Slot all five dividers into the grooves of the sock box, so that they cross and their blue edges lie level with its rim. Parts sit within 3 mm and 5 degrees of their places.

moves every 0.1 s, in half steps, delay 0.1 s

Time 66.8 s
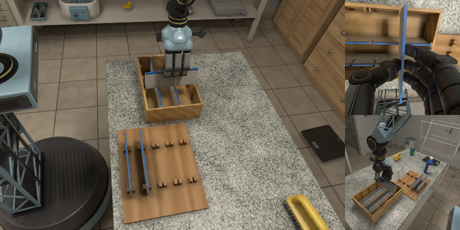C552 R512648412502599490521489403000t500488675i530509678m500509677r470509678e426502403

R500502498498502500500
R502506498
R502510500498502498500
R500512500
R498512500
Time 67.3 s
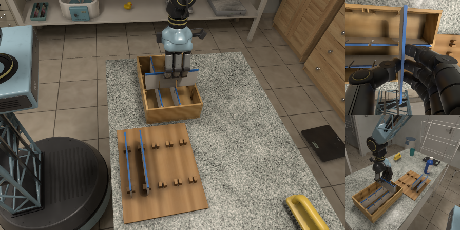C552 R512649412502599489520488403000t500488675i530509678m500509677r470509678e427502404

R500512500
R502512500
R500512500
R500510500
R500512500
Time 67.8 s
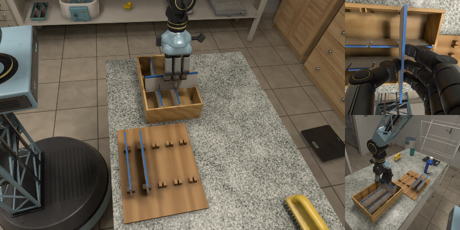C552 R512653412503599488519488403000t500488675i530509678m500509677r470509678e429503404

R500512500
R500512500
R500510500
R498512500
R498512500
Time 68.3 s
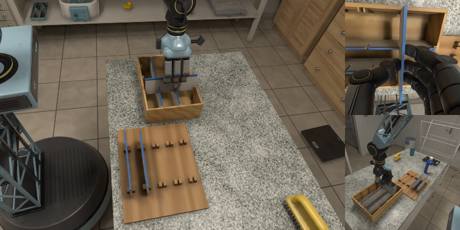C552 R512655412503599489519488403000t500488675i530509678m500509677r470509678e431504405

R500512500
R500512500
R500512500
R500512500
R500512500
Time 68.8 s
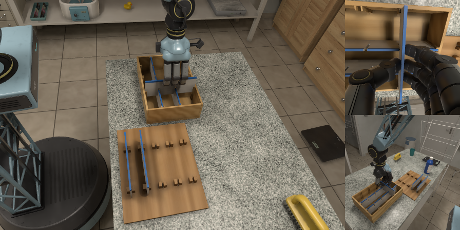C552 R512659412503599488519488403000t500488675i530509678m500509677r470509678e432506406

R500512500
R500512500
R500512500
R500512500
R500512500
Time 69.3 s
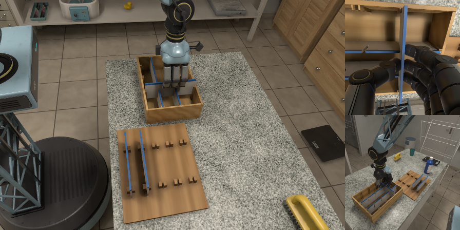C552 R512662412503599488519488403000t500488675i530509678m500509677r470509678e434507406

R500512500
R500512500
R500512500
R500512500
R500512500
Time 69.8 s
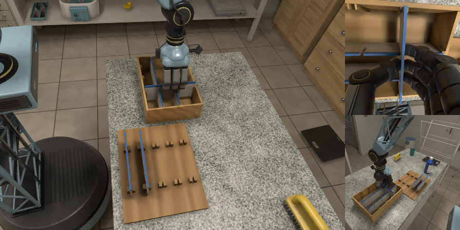C552 R512665412503599488519488403000t500488675i530509678m500509677r470509678e436508407

R500512500
R500512500
R500512500
R500512500
R500512500
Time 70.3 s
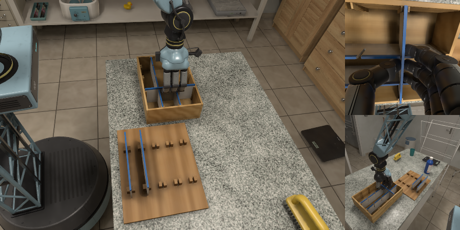C552 R512668412503599488519488403000t500488675i530509678m500509677r470509678e438510408

R500512500
R500512500
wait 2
Rt500516493i500491497m500492497r500491497
R500500500t500506498i500497499m500497499r500497499
Rt500499500i500501500m500501500r500501500
R500500500
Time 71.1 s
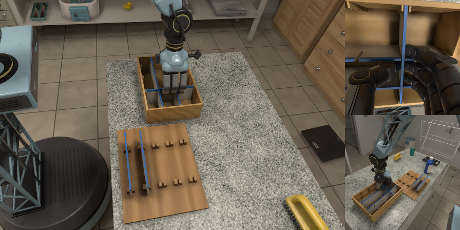C552 R512670412503599488520488403000t500487675i530510678m500510678r470510678e440511408

R500498502m500501500r500501500
Rt500499500i500501500
R500498500t500497500i500503500m500503500r500503500
Rt500495499i500504499m500504499r500504499
Rt500497499
Rt500498500i500504500m500503500r500504500
Rt500499501m500502501
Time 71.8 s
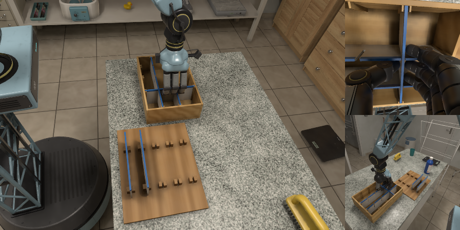C552 R512670412503599488520488403008t500483675i530514677m500514677r470515677e439511408

R500494500t500499501m500502501
R500482500t500499501
R500464500
R500446498
R497434493503496496500
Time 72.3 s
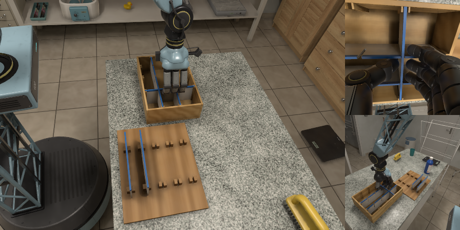C552 R512666412503599489519488403012t500481676i530517678m500517678r470517678e437509408

R493426484506490489500
R484428467507482483500
R473436448506470479500
R467454433502462476500
R464474427500458476500
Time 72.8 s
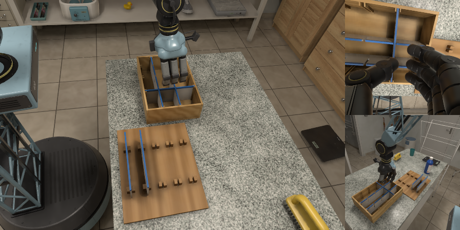C552 R509649406514599493530489405012t500481676i530517678m500517678r470517678e420498399

R463490424496458477500
R464498427491458480500
R464498427489460484500
R464500425484460489500
R463500420481458493500
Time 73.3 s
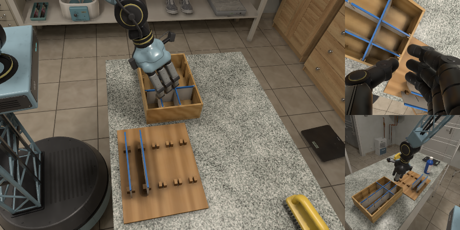C552 R501646388534594498559477423012t500481676i530517678m500517678r470517678e404492388

R464500418478456498500
R461498412475454502500
R460500414475454506500
R465502423478458510500e486498487
R470502428481462513500
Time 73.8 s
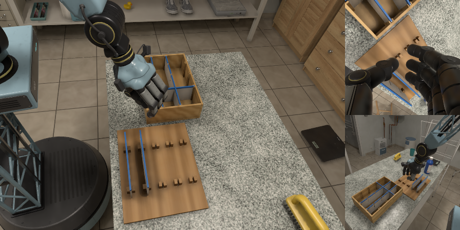C552 R491646367537593494582464456012t500481676i530517678m500517678r470517678e396490380

R471508432485464516500
R472514430487464518500
R473518434491464519500
R473524434495464519500
R471528432498462522500
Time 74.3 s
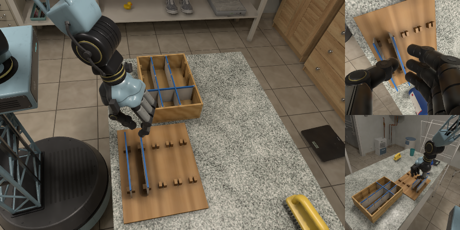C552 R484648350527596493595472490012t500481676i530517678m500517678r470517678e397491373

R473532436500464520500
R479534446505470519500
R484530463505478515500
R492522476506488513500
R497514491
